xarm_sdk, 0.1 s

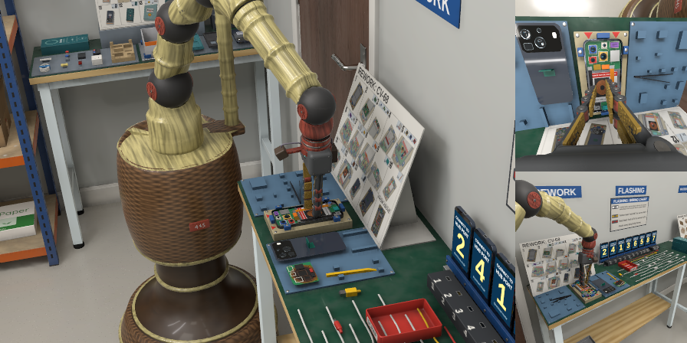R 602 196 857, -16 2 -99, -98 14 16, 19. Base. Camera 2009 -394 1782, -84 27 -48, 34 94 -7
arm.set_servo_cartesian([601.7, 196.0, 857.1, 170.7, 0.0, -98.2])
arm.set_gripper_position(125)
base.move(0.0, 0.0, 0.0)

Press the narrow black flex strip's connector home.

arm.set_servo_cartesian([603.4, 196.3, 854.4, 170.8, 0.3, -98.2])
